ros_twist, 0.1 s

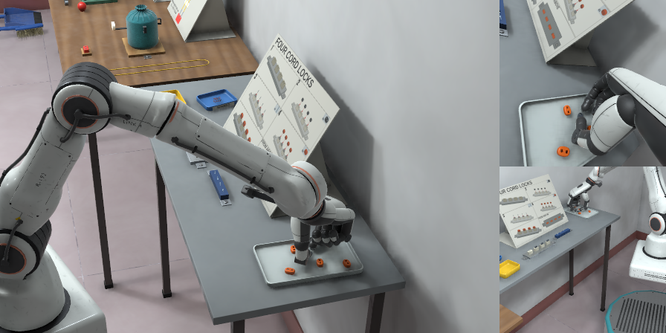R 603 -247 7, 0 0 -100, 90 43 0, 4, tips 25 48 155, 25 86 157, 9 62 105, -14 57 94, -30 55 84. Base. Camera -268 -1226 1077, 49 68 -55, 82 -58 1

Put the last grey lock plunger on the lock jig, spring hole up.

twist: {linear: {x: -0.001, y: -0.002, z: -0.014}, angular: {x: 0.00, y: 0.00, z: 0.00}}
gripper: {position: 0.005}
thumb: {thumb_x: 0.000, thumb_y: 0.000, thumb_z: 0.000}
index: {index_x: 0.000, index_y: 0.000, index_z: 0.000}
middle: {middle_x: 0.000, middle_y: 0.000, middle_z: 0.000}
ring: {ring_x: 0.000, ring_y: 0.000, ring_z: 0.000}
little: {little_x: 0.000, little_y: 0.000, little_z: 0.000}
cmd_vel: {linear: {x: 0.000, y: 0.000}, angular: {z: 0.00}}
